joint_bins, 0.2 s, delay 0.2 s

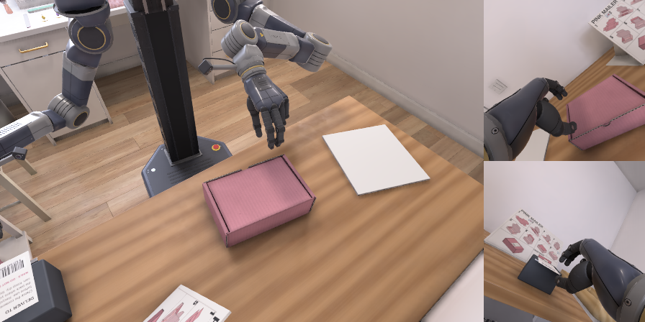R joints 96 35 -49 78 117 -54 -81, 483 -531 98, 86 12 -49, 49 6 87, 30, tips 15 25 124, 24 69 125, 6 69 126, -10 40 66, -22 39 60. L joints 29 75 -71 110 23 -88 63, 557 66 172, 42 -2 -91, -91 4 -42, 60, tips 15 -10 124, 23 -84 125, 6 -84 125, -10 -40 66, -22 -39 60. Torso joints 458. Base. Camera 930 -204 639, -55 31 -77, 46 89 2

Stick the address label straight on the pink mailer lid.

110 126 132 119 129 140 117 79 128 128 128 128 128 128 128 128 128 128 128 128 128 128 128 128 128 128 128 128 128 128 157 128 128 128 128 128 128 128 128 128 128 128 128 128 128 128 128 128 128 128
